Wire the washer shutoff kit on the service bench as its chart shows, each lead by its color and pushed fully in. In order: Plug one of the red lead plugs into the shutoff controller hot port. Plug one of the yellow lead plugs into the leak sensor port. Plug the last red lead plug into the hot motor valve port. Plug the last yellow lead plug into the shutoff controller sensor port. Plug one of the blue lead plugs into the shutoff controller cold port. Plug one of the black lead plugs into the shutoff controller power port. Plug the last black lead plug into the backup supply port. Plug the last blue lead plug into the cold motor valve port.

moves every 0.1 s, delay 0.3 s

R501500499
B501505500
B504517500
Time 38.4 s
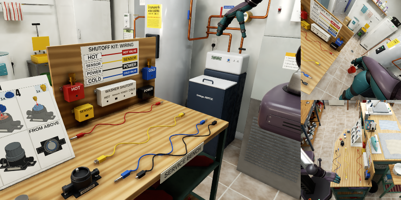C521 R588516499500600500427500569096t515488623i521606624m504606625r487607622l472604602e614433401

B509532500
B512544500
R495499498 B513550500
B513548500
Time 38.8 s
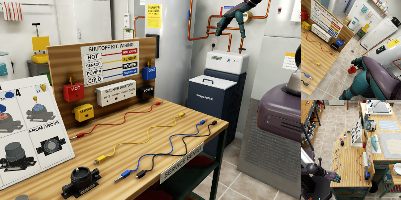C521 R585516497500600500427500569096t515488623i521606624m504606625r487607622l472604602e611433399

B511539500
B507525500
hold
hold
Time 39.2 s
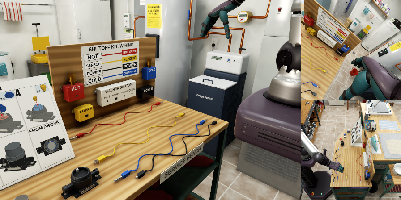C521 R565516485500600500427500569096t515488623i521606624m504606625r487607622l472604602e593433388

hold
hold
hold
hold
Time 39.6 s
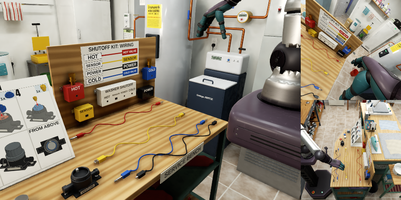C521 R562516484500600500427500569096t515488623i521606624m504606625r487607622l472604602e588433385

hold
hold
hold
Ri499500500m500491500r500498500
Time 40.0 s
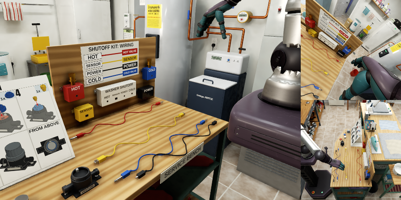C521 R562516483500600500427500569096t515488623i521606624m504606625r487607622l472604602e588433385

Ri497500500m500470494r500475500l501490505
Ri495500500m501447474r501445484l504460505
Ri495500500m502450453r502441459l507438483
Rm502471457r502462446l506448456
Rr501488462l503476456
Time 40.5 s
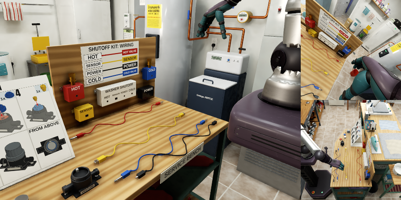C521 R562516483500600500427500569092t515488623i519606624m504585622r487590622l472598606e588433385

Rl500498474
Rm500499498l500501494
Rr501500499l501500498
Rl501500498
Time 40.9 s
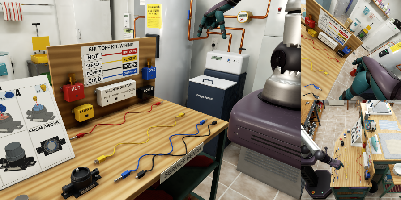C521 R562516483500600500427500569072t515488623i515605624m506544575r489540568l479538565e588433385

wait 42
R492510502499502499500t500505502i500490502
R482522505497505498500t500512502i500483502
R467538508495508498500t500511501i500484501
R456548509495510498500t500512500i500489500
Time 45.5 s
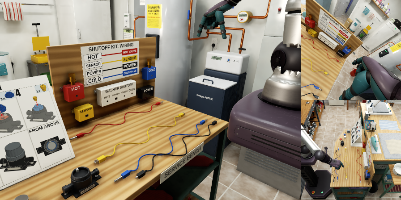C521 R562516483500600500427500569071t515488623i515605624m506543574r490540566l479539560e588433385

R447554507496511499500t500510500i500489500
R442556503497511500500t500511500i500488500
R438554497499510501500t500511500i500489500
R436552493500508503500t500510500i500488500
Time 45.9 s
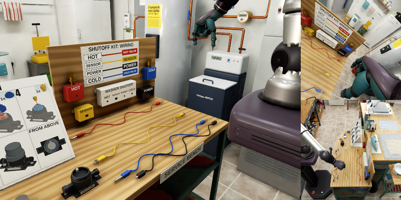C521 R553526485502600495433505574050t515501625i515587625m506543574r490540566l479539560e586434392

R434549488500506505500t500509500i500494500
R434547484500505507500t500509500i500495500
R434543479500504509500t500502500
R434541475499503511500t500506499i501489498m500500499r500500499l500501499
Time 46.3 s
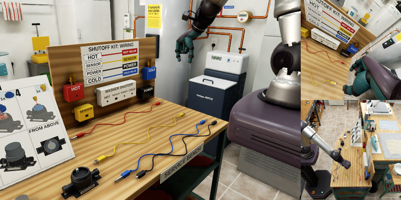C521 R533544486501600492442507581029t515514625i515573626m506543574r490540566l479539560e577437404

R435538470498502512500t500504500i500499500m500500501r499500500
R436536467497502513500t500508498i500494498m500501500r500500499l500500499
R436533464496501514500t500502500i499504500m500500501r500500501l500500501
R437532461495501515500
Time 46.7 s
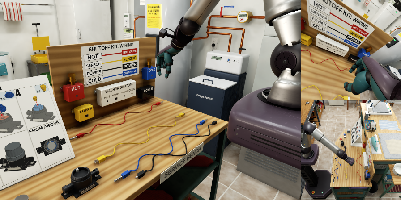C521 R511559480492599491445503583019t515521625i516567625m506543574r490540566l479539560e568443414

R438530459494500516500
R438529457493500516500i500502501
R439528455491499516500r500500499
R440529454490499516500
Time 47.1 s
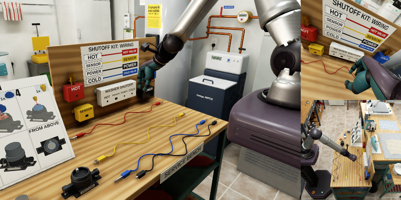C521 R489571468478597487446498584014t515526624i515566625m506543574r490540566l479539560e564452427

R440531455489499516500e483569544
R441534458489499515500e479576539
R442539465489500513500e476580531
R445542474491500511500e472578520
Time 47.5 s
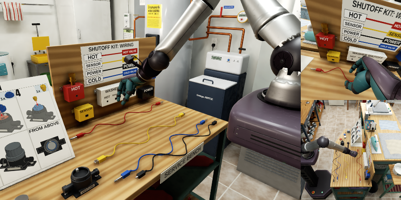C521 R467581454462590478446497584015t515525624i515568626m506543575r490540566l479539560e559468443

R455541486493500508500e474569511
R467536496e479552504
R482525501e488534502
R492514502
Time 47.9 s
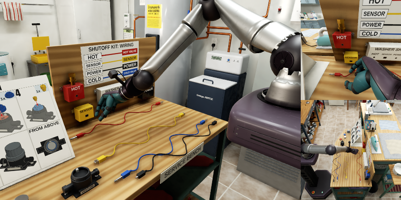C521 R447593441449580468446499584015t515525624i515568626m506543575r490540566l479539560e551492453

R498506501
hold
hold
hold
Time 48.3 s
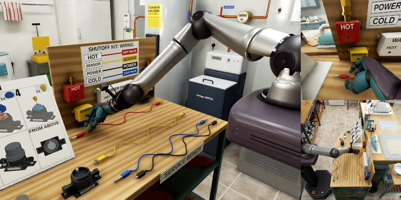C521 R438603440446577465446500584015t515525624i515568626m506543575r490540566l479539560e546506455

R501499500
hold
hold
hold
R502498500
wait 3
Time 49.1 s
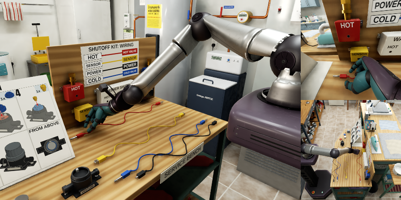C521 R438603440446577465446500584015t515525624i515568626m506543575r490540566l479539560e546506455

R494501497500503500500
R487505494500506500500
R483509492500508500500
R484512493500507500500
R489513496
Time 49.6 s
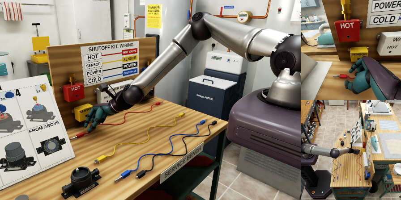C521 R438603440446577465446500584015t515525624i515568626m506543575r490540566l479539560e546506454

R495514498500503500500t500505500i500494500
R499510499
R500506499t500505500i500494500
Rt500504500i501494500
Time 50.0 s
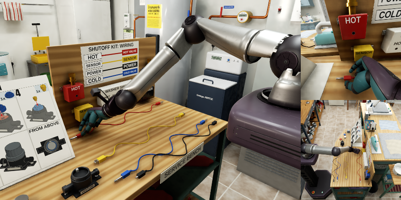C521 R432607438444577469453500588015t515525624i515568626m506543575r490540566l479539560e539509450

Rt500504500i501494500
Rt499504500i500494500
Rt499502500i500495500
Rt500506498i501493497m500500499l500500499
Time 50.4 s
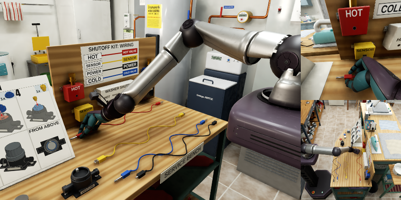C521 R432609438443577470454500589007t516530624i516561626m506543574r490540566l479539560e537512450

Rt500513496i502487495m500500497r500500497l500500497
R503499499t501519493i503484492l501500497
R508491497i503485494m500500497r500500497
R516482495501502501500t500516495i502487495m500500497r500500497l501501498
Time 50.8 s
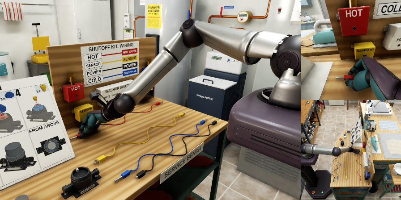C521 R432609438443577470454500589004t516531625i516557626m506543574r490540566l479539560e537512450

R526473494501510501500t499509497i501491497m500500497l501500498
R535470495500519500500t500507498i501492497m500500497r500500497l500500498e511472502
R538471499500526500500t500508498i502491497m500500497r500500497l500500498e507475499
R539475502500529499500t501511497i502490497m500500497l500500498e503480497
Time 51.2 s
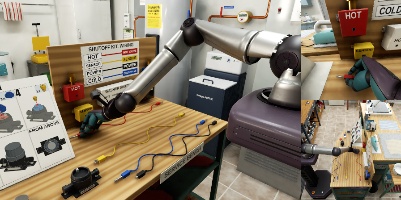C521 R433607437443577471454500589001t516533624i516556625m506543570r490540562l479540557e539510451

R537480506500530499500t501513496i502488496m500500497r500501498l500501498
R535483508500531499500t501514496i502486495m500500497l500501498
R533485510500532499500t501516495i502485494r499501498
R531487511500532499500t501518494i502483493m500501498r499501499l500501498
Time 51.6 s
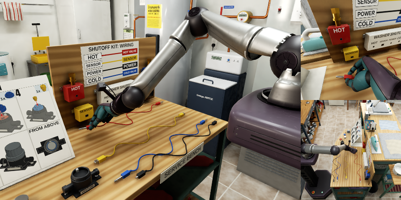C521 R446597438437577488482500598002t516533624i517556626m506544566r491540559l479540554e542500450

R529488513500532499500i503483493
R527489515500532499500r500502499e493503496
R524490517500532499500t501517494e493507497
R522491519500532499500
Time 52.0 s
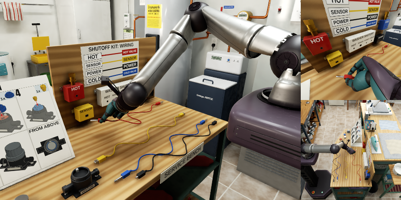C521 R456593442437577511517500599002t516533624i516556625m506544564r490541557l478541551e540498448

R519492522500532500500
R515493525500531500500
R508495530500530499500
R500496535500527499500t502514495i501486494
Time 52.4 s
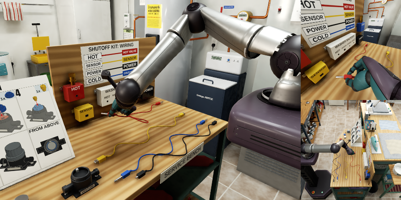C521 R463590448444578529547500588002t516534624i518556626m506545563r490543556l478542551e538500448

R492498535500519499500t501509498i499491497
R487499531500511500500t501508498i499493497
R488500522t501508498i500493498
R492499513l500500501
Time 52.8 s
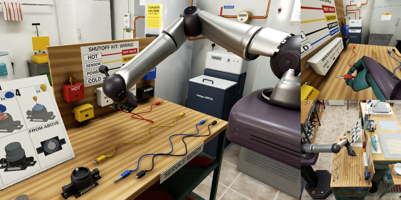C521 R467588458458578546574500568002t516533624i518556626m506545563r490543556l478542551e535503447

hold
hold
hold
hold
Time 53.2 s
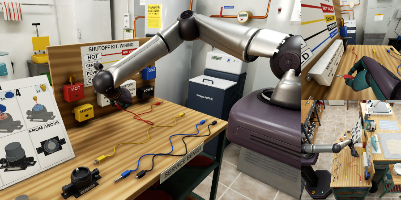C521 R463588466463578550580500560003t516533624i516557626m506545563r490543556l478542551e533506445

R499500503500499500500
R496500506
R494500508
R494499508500499500500
R495499507500496500500
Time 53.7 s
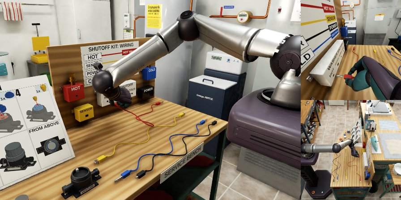C521 R462588467463578550580499560003t516533624i516557626m506545563r490543556l478542551e533506445

R496499506500492500500
R497499506500488500500
R498499505500487500500e513495509
R499499504500490500500t499507498i502491497m500500501
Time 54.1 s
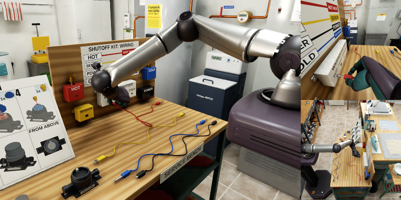C521 R460589470462578549578499563003t517533624i516557626m506545563r490543556l478542551e532506445

R499499503
hold
hold
R500499500t500509497i501490496m500500499
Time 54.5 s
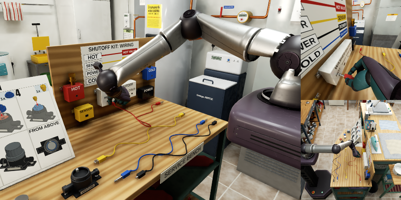C521 R459589471456578544570499572002t517533624i516557626m506545563r490543556l478542551e536505447

Rt500511497i501488496
Rt501513496i502487495
Rt501515495i502486494l500500499
Rt502523491i504477490l501500500
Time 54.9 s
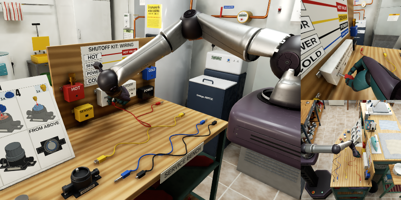C521 R458588471455578543569499573002t516533624i516556625m506545563r490543556l478542551e536505448

Rt504531486i506470484
R499499501
R496499502i506469483
R493499504
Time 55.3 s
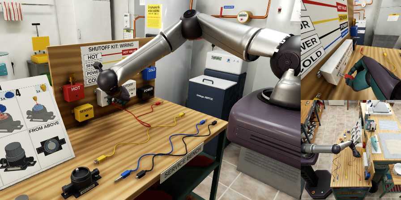C521 R458588471455578543569499572001t516534624i516556625m506545563r490543556l478542551e536505448

R491499505
R489499507
R489499506
R488499507500499501500
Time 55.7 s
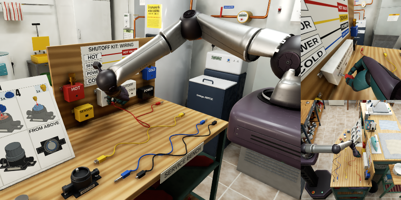C521 R457588472456578544569499572001t515535624i516556625m507545563r490543556l478542551e535505447

R487499509
R488499509
R491499506
hold
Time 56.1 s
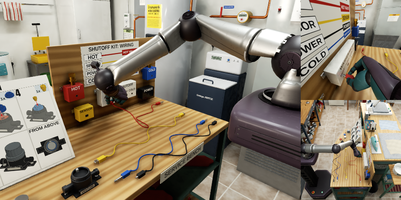C521 R455588474456579543569499572000t513536623i516557626m507545563r490543556l478542551e534506446

hold
hold
hold
R494499502
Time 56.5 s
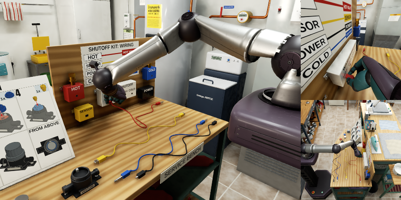C521 R454588475456579543569499572000t513536623i516557626m507545563r490543556l478542551e534507446

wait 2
R499499501
R503500500t504522491i505475488
R503500499t501508498i501491497
R503499499t500499500i500501500
Rt499497500i499503500
R503498499t499496500i499505500
R503498498t500490500i499510499m500501503r500499502l500499501
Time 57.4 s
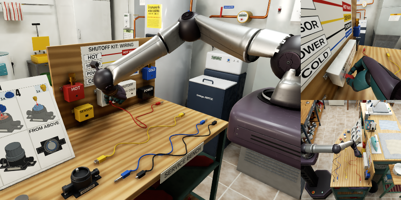C521 R454588475455578543569499572001t514535623i516557626m507545563r490543556l478542551e534506447

R504496497t501493500m500499504r500498506l500498505
R509492491t502496501i500505500m500499508r500499504l500499504
R514486482500498500500r500499503l500499503
R521482469500490500500i500499500m500501504r500500502l500500502
